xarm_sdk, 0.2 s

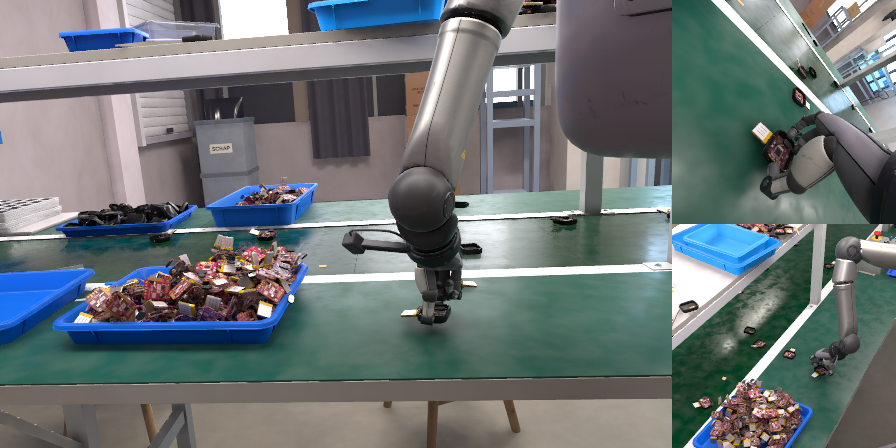R 416 -204 11, 0 0 -100, 44 -90 0, 26, tips 13 13 91, 13 66 91, 5 37 55, -8 34 50. Camera -17 303 291, 76 -61 -22, -64 -77 -7
arm.set_servo_cartesian([416.3, -204.0, 11.4, -179.8, 0.0, 26.3])
arm.set_gripper_position(276)
arm.move_thumb(13.4, 12.8, 90.6)
arm.move_index(13.1, 66.5, 90.9)
arm.move_middle(5.4, 36.6, 55.1)
arm.move_ring(-8.3, 34.0, 49.9)

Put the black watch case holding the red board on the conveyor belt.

arm.set_servo_cartesian([417.5, -211.5, 23.1, -179.8, 0.0, 26.3])
arm.set_gripper_position(121)
arm.move_thumb(13.5, 19.8, 89.6)
arm.move_index(14.1, 59.8, 89.3)
arm.move_middle(5.4, 36.6, 53.7)
arm.move_ring(-8.3, 34.5, 48.3)
